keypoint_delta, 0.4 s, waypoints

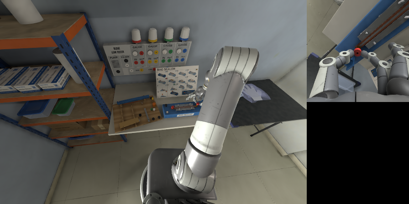R 391 716 553, 0 100 0, -77 0 64, 18, tips 0 -23 176, 30 95 176, 0 19 178, -30 106 172. Base. Camera 1683, 0 79 61, 100 0 0

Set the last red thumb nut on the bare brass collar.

R498511502489499508512499490t500508498i500500500m500490497r500501499 B500500500
